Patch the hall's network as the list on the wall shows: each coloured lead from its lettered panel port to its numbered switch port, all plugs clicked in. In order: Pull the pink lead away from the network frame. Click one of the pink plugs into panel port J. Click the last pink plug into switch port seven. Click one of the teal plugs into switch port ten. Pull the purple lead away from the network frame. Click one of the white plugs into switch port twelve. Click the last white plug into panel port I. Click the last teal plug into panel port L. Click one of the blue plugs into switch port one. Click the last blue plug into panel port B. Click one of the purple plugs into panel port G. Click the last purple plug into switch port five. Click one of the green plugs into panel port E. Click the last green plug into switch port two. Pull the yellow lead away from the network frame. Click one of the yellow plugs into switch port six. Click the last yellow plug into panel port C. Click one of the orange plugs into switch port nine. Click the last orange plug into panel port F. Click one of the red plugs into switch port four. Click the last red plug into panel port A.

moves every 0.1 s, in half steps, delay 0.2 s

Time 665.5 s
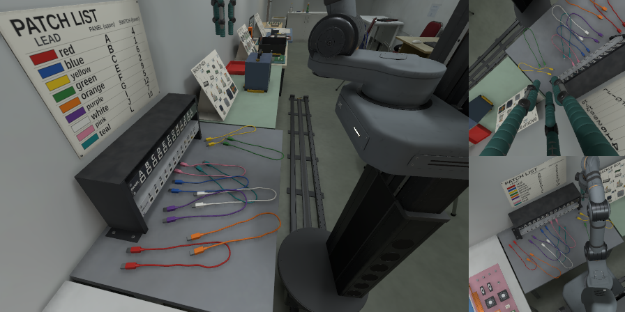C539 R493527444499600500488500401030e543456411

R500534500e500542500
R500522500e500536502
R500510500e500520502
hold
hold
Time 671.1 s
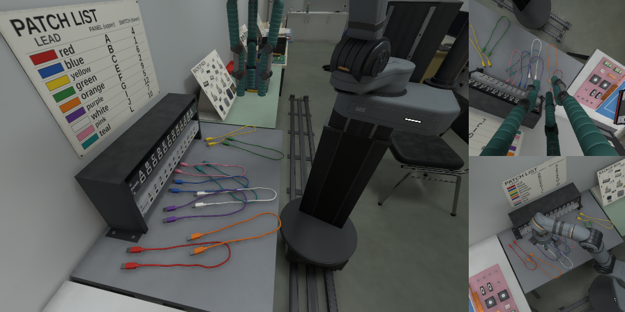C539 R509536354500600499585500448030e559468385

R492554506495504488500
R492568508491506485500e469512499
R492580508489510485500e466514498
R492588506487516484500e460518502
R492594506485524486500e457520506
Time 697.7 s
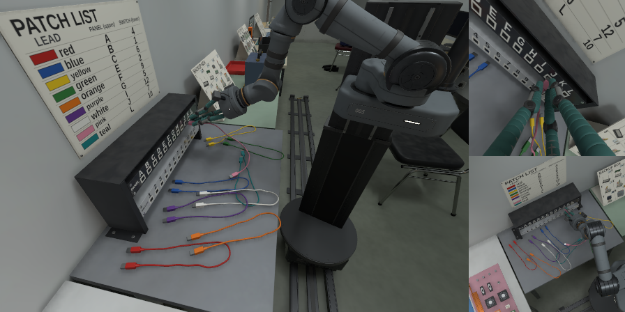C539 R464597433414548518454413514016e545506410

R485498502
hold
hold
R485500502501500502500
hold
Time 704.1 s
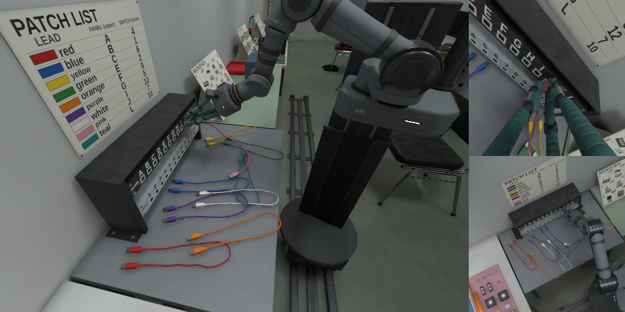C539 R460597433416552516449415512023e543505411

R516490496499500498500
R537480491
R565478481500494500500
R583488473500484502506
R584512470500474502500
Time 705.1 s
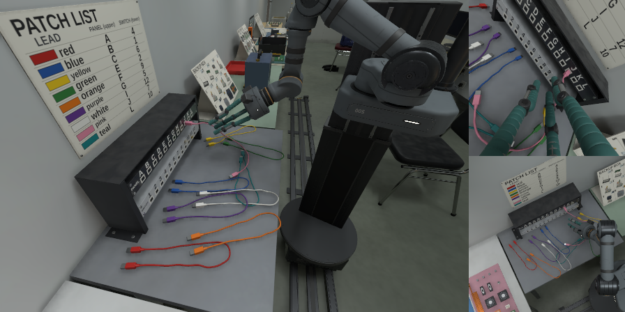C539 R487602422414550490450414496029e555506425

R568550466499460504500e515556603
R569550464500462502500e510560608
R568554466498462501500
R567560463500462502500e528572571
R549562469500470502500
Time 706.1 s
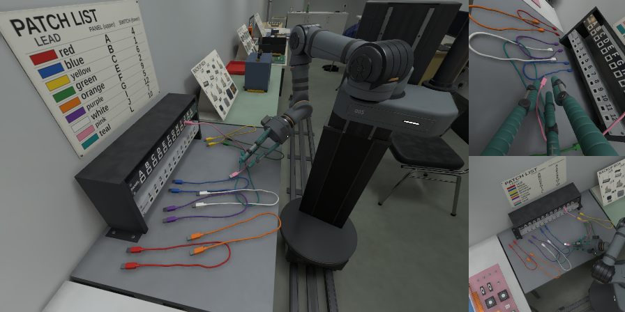C539 R513628408427547450462412474029e563535456

hold
hold
R500500500
R500500502
hold
hold
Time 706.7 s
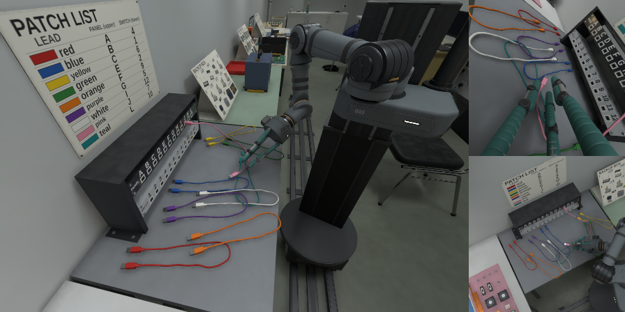C539 R513628408428547450461412473029e563535456

hold
R482508491500494500500
R463518483500488502500
R453526480500486502500
R459528483502488500500
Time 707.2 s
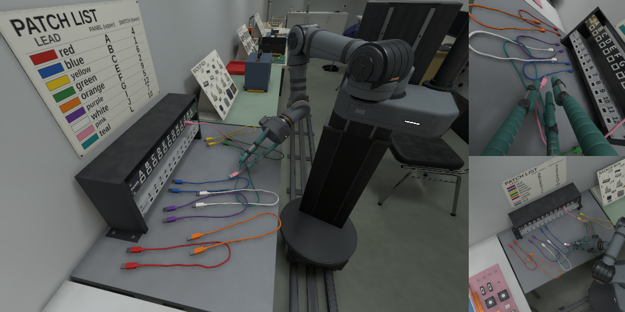C539 R509630406430547446463412472029e557537454

R474530489502492500500
R489530495502498500490
R498522500500500500500
R500512500
hold
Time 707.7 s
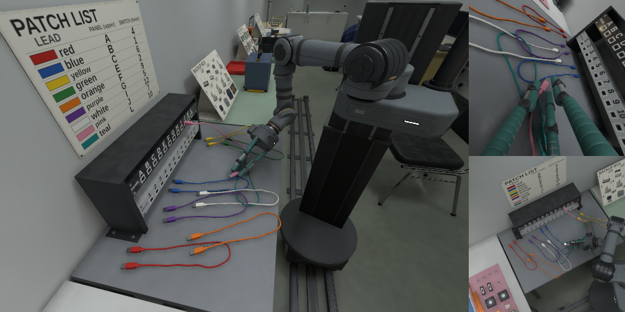C539 R503637403433546442465411469023e549544452

hold
R498504501502502500480
hold
hold
hold
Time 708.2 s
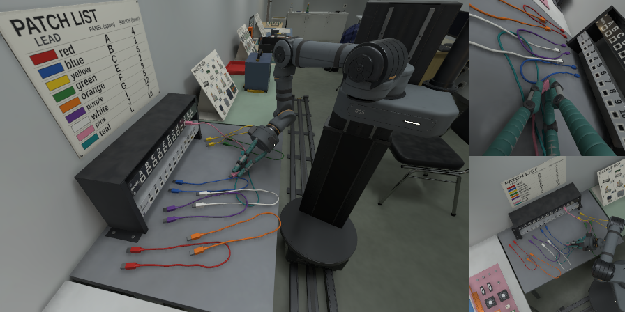C539 R503637403433546442465411469017e550544452

hold
hold
hold
hold
hold
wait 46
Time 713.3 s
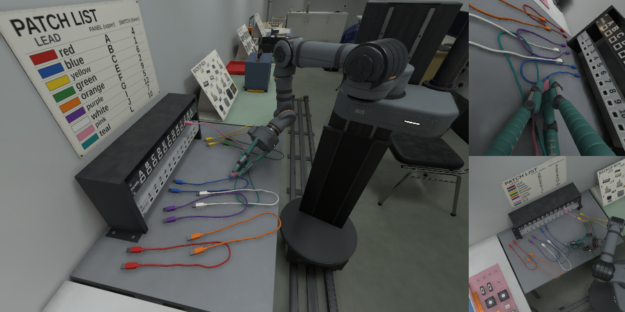C539 R503637403433546442465411469016e550544452

hold
R500498502
R504478507
R508456510500502500500
R501444511500508500500
R488446507500518500500
R469460500498526500500
R457474498498532501500
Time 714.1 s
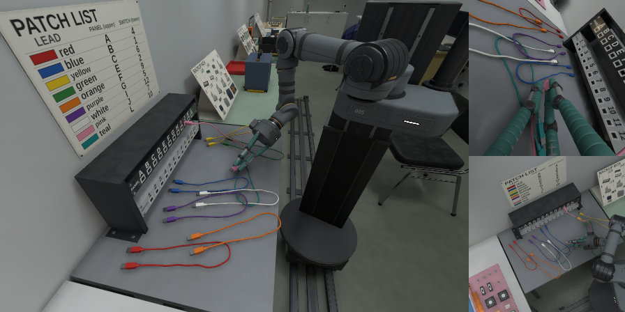C539 R503628406430547446463412470016e551533451

R453484497500534502500
R453486499501536502500
R453486499500538500500
R455486499500538500500
R455486499502538500500
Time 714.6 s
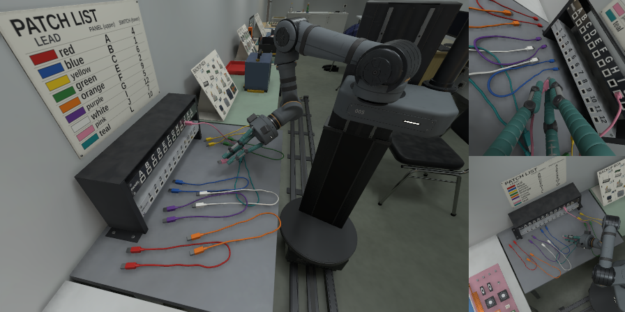C539 R492621405418547469456412483016e544528435

R453484499501538502500
R453484497501538502500
R453484497502538500500
R453486499502536500500
R449490499502534500500
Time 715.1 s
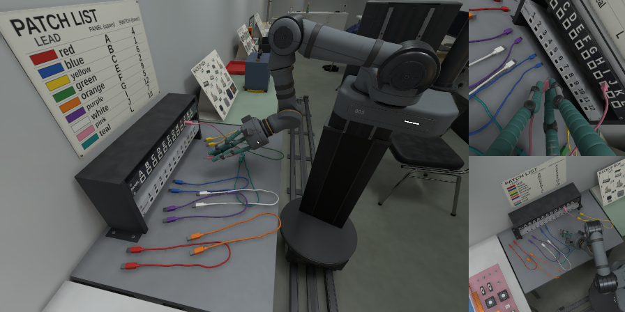C539 R480617405412547497453412498016e537523408

R444504502500528500500
R439516505500518500500
R444524511500510500500
R454522511
R474516506
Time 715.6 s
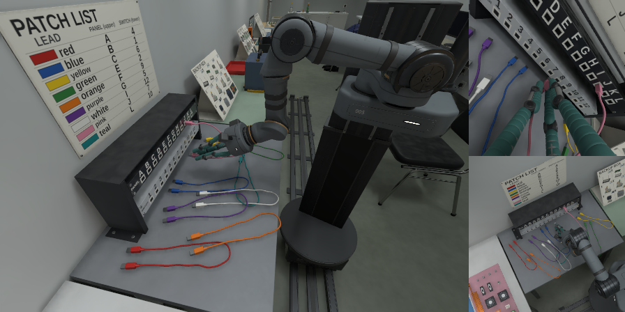C539 R465618406414547519454412509016e532525391

hold
hold
hold
R498500501
hold
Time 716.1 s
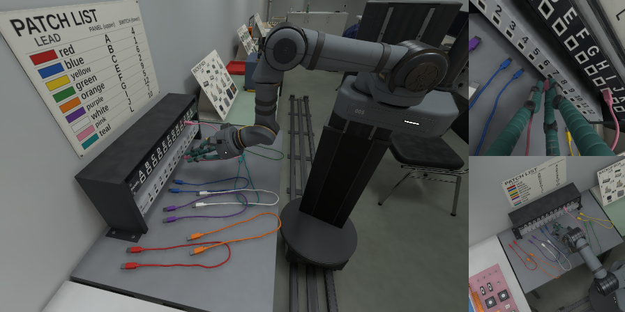C539 R461620406414547519454412510016e531527391

hold
R496500499500498498500
R489500501501494494500
R485500502
R487500501499498498500
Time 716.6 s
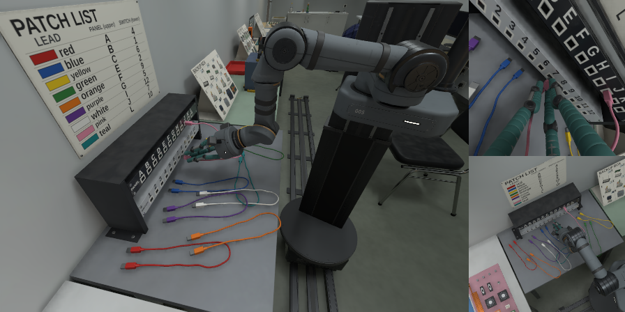C539 R460620407414547519454412509016e530527392

R492498500
R491498502
hold
hold
hold
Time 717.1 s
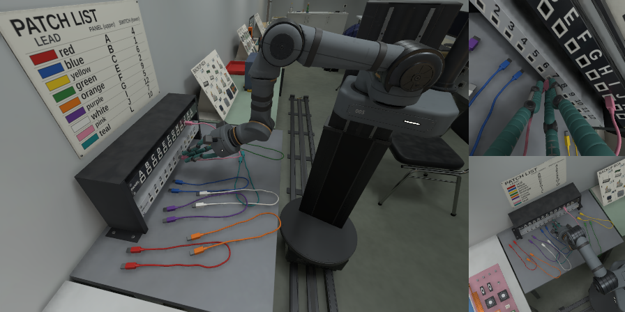C539 R458620407415550517451413509016e529525393

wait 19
R496498501
R502498500
R501498502502502499500
R501502504501502494500
R497502503501502494500
R493502502
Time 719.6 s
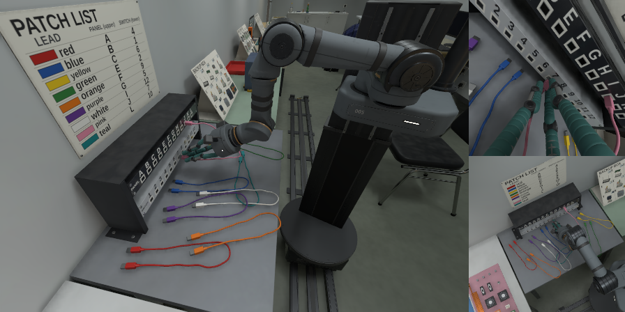C539 R458620407416550518450414508016e529524393

R491500502
R491498504
R491498504
hold
hold
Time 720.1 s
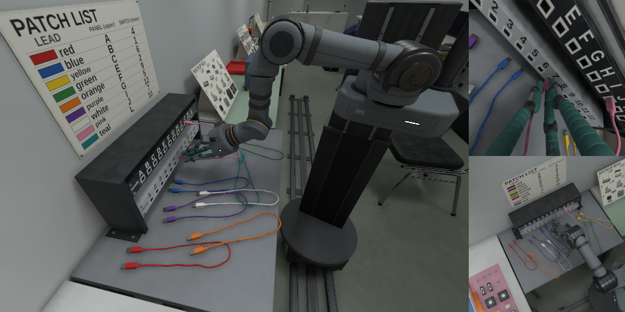C539 R457621407417553518448415508016e528523392

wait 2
R491498504
R486498505
R484498506
R484498506
R482498506
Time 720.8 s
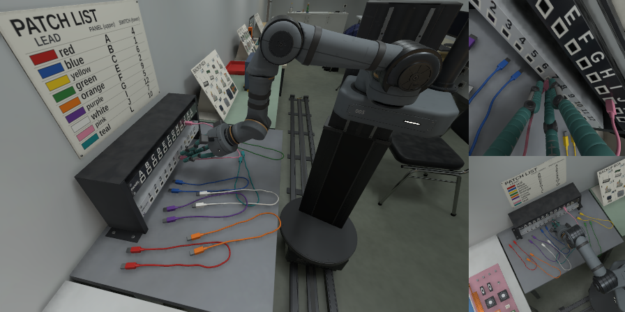C539 R456620407417553518448415508016e528524392

R480498507
R478498507
R476496506
R473496508
R473496508
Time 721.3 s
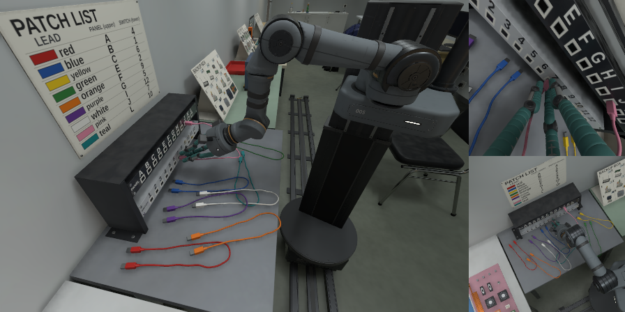C539 R455621408418554518447416509016e527523393

R504506499500500498500
hold
hold
hold
hold
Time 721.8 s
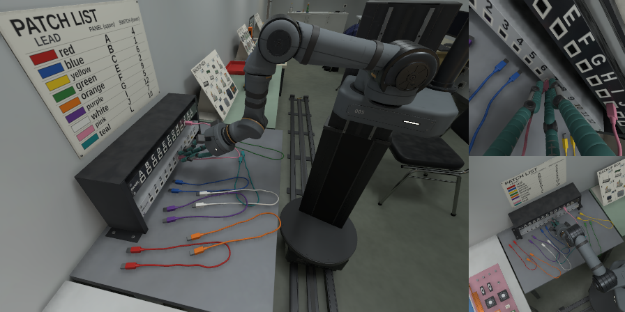C539 R454621408418553519447416508016e527523392

hold
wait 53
R504504499499500498510
R504504499499500498507
hold
hold
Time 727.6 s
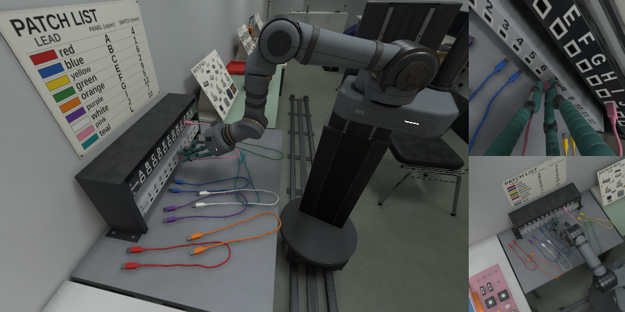C539 R455621408418554518446416509021e527523393

R507494498
R528482495
R550466488
R572452483
R585444480
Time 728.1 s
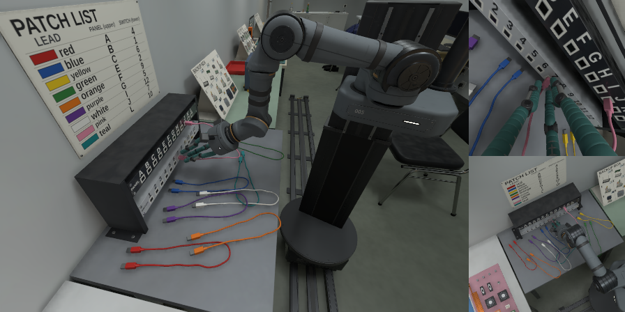C539 R460617406418554518446416508023e531519392

R589442481
R587444481
R585446482500502500500
R576452484500504502507
R556468491501508502500
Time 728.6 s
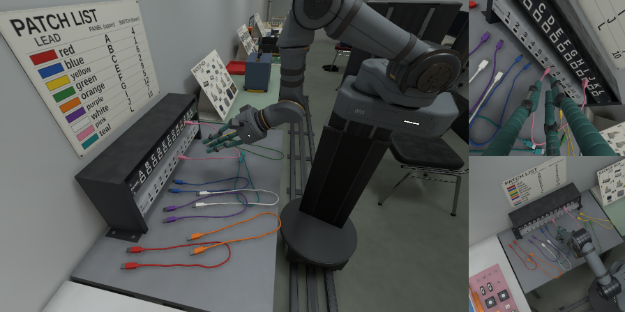C539 R484602401418555518446416509023e546503388

R535486501502514500500
R519502507502524500500
R512512511502532500500
R513516514501536502500
R515516516501538502500
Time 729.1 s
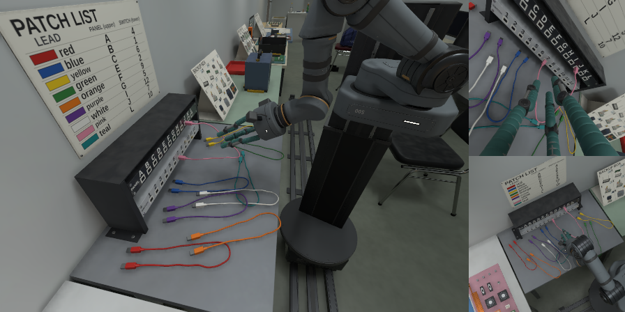C539 R494599402422554532449416517030e552500379

R515518516503540503500
R515518516503540503500
R515516514502538500500e503528455
R516516517502540500500e497524462
R517516515501540502500
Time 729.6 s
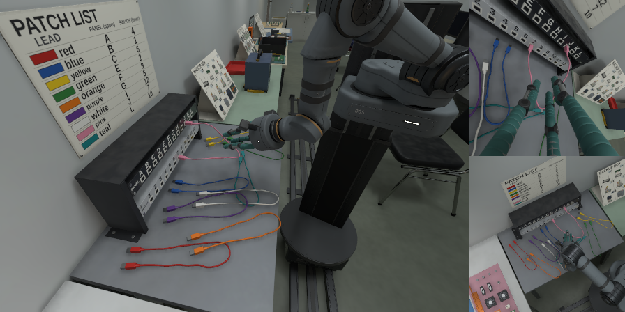C539 R497603406434551555459414530030e551506367

R515518514501538502500
R515518514501538502500
R516516517501538502500
R517516515501538502500
R517516515501538502500
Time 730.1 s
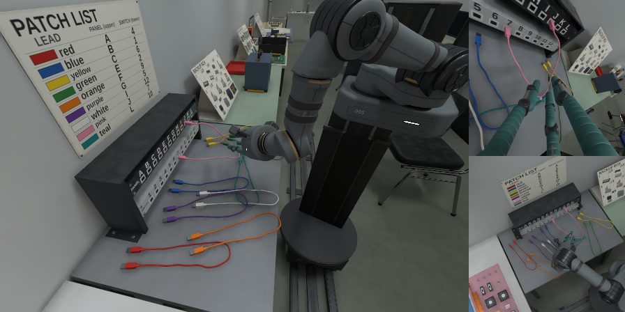C539 R502608410460549577475413543030e547514358

R517518515502538500500
R517518515502538500500
R517518515501538502500
R516516512501536502500
R514512510501532502500
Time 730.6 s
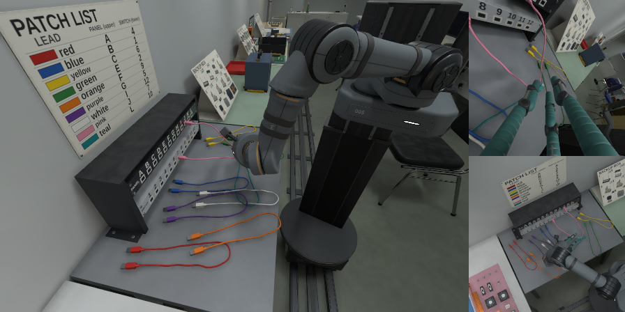C539 R507613414489548587493412547030e538524357

R508516510501526502500
R493532511500516500500
R479548509500508500500
R467560510
R467558508
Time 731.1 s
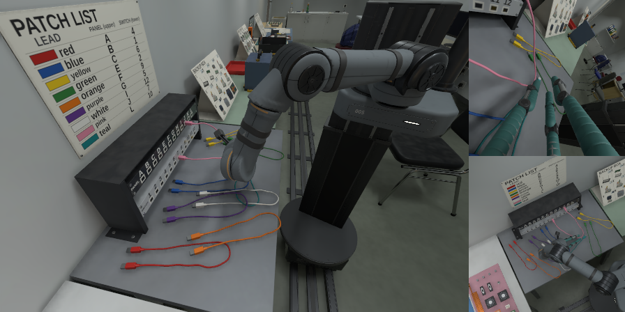C539 R506620416507547588503412547030e530535360

R480534505
hold
hold
hold
hold
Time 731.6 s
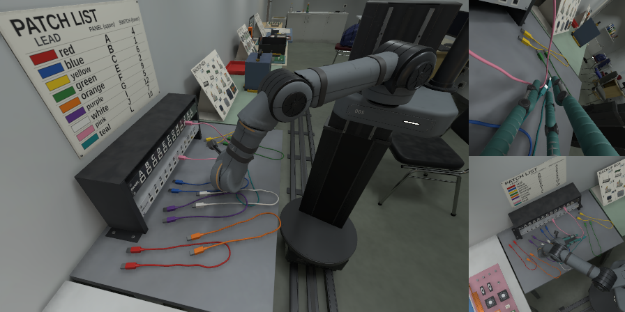C539 R502628417507547588504412547030e527543362

hold
R500500500500500500476
hold
hold
hold
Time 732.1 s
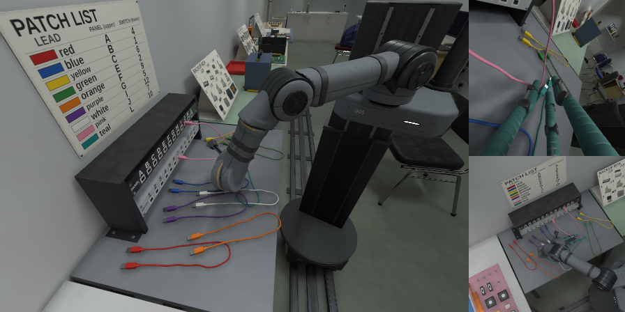C539 R502628417507547588504412547027e527543362

hold
hold
hold
hold
R502502499500502500500
R511516490500504500500
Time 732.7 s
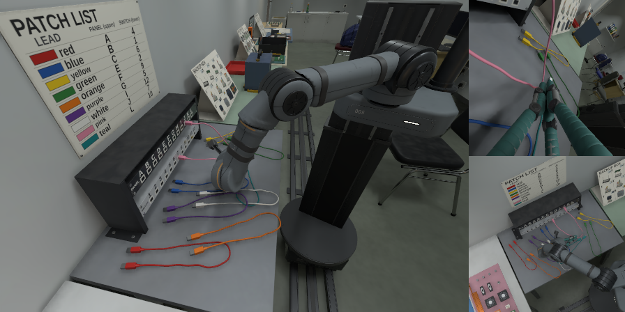C539 R502628417507547588504412547002e527543362

R518530484500506500500
R518538484500506500500
R513536489
R508532494
R503526497
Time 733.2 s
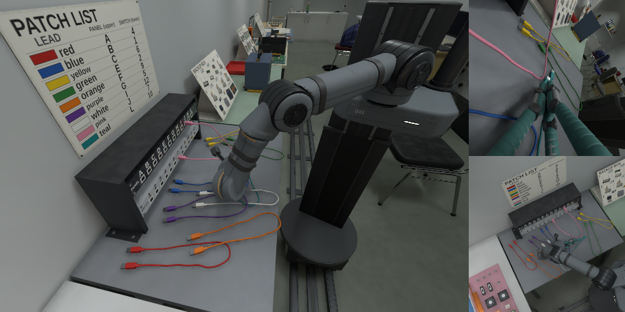C539 R506635414511547588506412546002e528551360

R502516500
R500506500
hold
hold
hold
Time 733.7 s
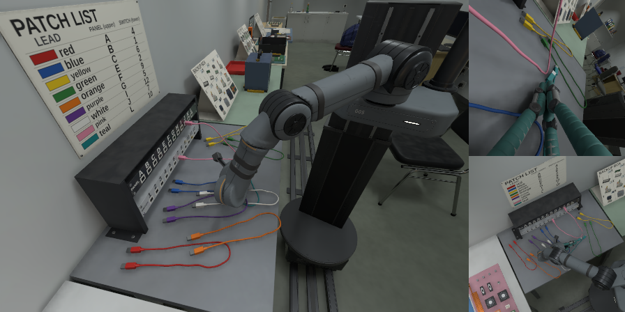C539 R506638414510547588506412546002e528554360

R497504487500502500500
R496506474
R495504464498502500500
R496504458
R496504458
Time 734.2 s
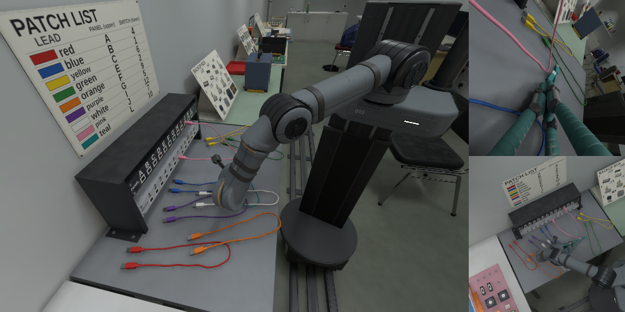C539 R506638411511546588506411546002e528556359

R495502462
R496490476
R495476495500500500527
R489464512500500500500
R483460518
